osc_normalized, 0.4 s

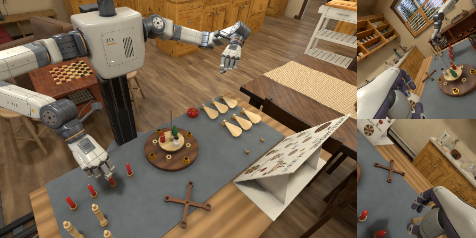R 587 -316 181, 2 0 -100, 97 23 2, 30, tips 15 24 124, 23 69 126, 6 69 125, -10 40 66, -21 39 59. L 516 295 290, 19 -36 -91, -43 81 -41, 18, tips 17 -24 107, 17 -70 108, 7 -44 74, -10 -40 66, -21 -39 59. Base. Camera 1019 -356 746, -57 46 -68, 61 79 2

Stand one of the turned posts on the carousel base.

[0.266, -0.519, 0.008, -0.006, 0.027, 0.248, 0.37, 0.000, 0.000, 0.000, 0.000, 0.000, 0.000, 0.000, 0.000, 0.000, 0.000, 0.000, 0.000, 0.000, 0.000, 0.000, 0.000, 0.000, 0.000, 0.000, 0.000, 0.000, 0.62, 0.000, 0.000, 0.000, 0.000, 0.000, 0.000, 0.000, 0.000, 0.000, 0.000, 0.000, 0.000, 0.000, 0.000, 0.000, 0.000, 0.000, 0.000]
